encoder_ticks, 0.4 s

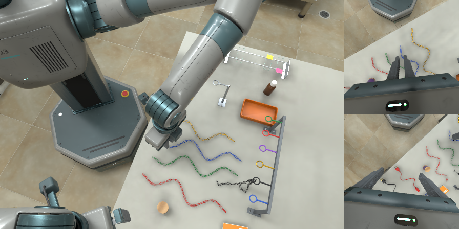R joints 103 4 -87 72 -78 98 -111, 640 63 178, 0 0 -100, 0 100 0, 128. L joints -45 131 36 130 102 -61 96, 459 302 53, 1 0 -100, -53 85 0, 15. Torso joints 508. Camera 678 240 797, -38 13 -92, 35 94 -1
3225,2094,1062,2866,1155,3164,787,128,1540,3535,2458,3531,3208,1358,3146,15,508

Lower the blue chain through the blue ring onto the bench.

3226,2094,1061,2867,1155,3164,787,128,1539,3546,2452,3578,3182,1379,3214,15,508
